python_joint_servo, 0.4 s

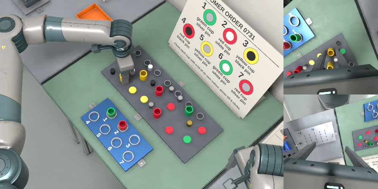R joints 102 5 -82 69 -82 102 -115, 662 38 216, 0 0 -100, 0 100 0, 128. L joints 87 84 -89 104 89 -88 20, 476 579 32, 0 0 -100, 0 100 0, 42. Torso joints 621. Camera 323 -109 1267, 14 43 -89, 96 -30 1
right.servo_j([1.779, 0.094, -1.437, 1.199, -1.432, 1.786, -2.007])
right.gripper.move(0.128)
left.servo_j([1.527, 1.468, -1.561, 1.819, 1.559, -1.540, 0.349])
left.gripper.move(0.042)
torso.move(0.621)

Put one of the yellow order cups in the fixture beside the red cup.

left.servo_j([1.522, 1.469, -1.563, 1.818, 1.556, -1.532, 0.349])
